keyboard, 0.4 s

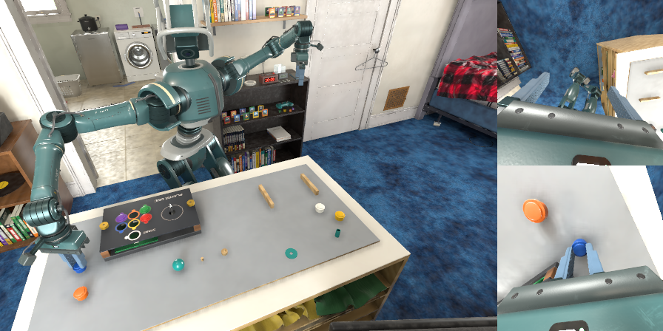R -516 673 464, 1 100 0, -100 1 7, 23. L 227 403 1247, 0 100 0, -3 0 -100, 110. Base. Camera 1573, -1 58 81, 100 2 0

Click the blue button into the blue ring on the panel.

R> r11 w1 x23
